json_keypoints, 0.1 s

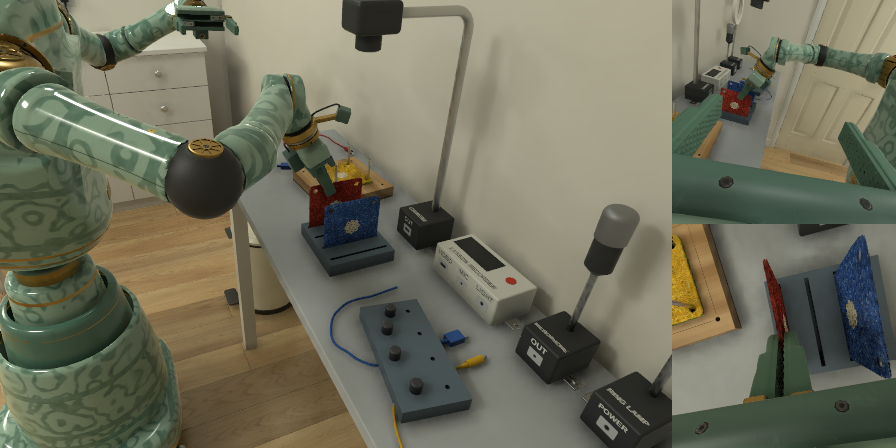R 563 -217 111, 42 1 -91, 4 -100 1, 3. L 428 206 328, 7 -100 -7, -100 -7 7, 110. Base. Camera 258 -960 558, 33 76 -55, 92 -38 4
{"right": {"points": [512.0, -218.2, 219.7, 562.3, -205.6, 110.8, 563.2, -228.9, 111.0]}, "left": {"points": [420.3, 325.9, 336.8, 363.8, 201.7, 332.7, 493.2, 211.2, 324.2]}, "base": [0.0, 0.0, 0.000]}

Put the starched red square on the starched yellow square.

{"right": {"points": [511.4, -218.8, 229.0, 562.0, -207.7, 120.3, 562.8, -227.7, 120.5]}, "base": [0.0, 0.1, 0.000]}
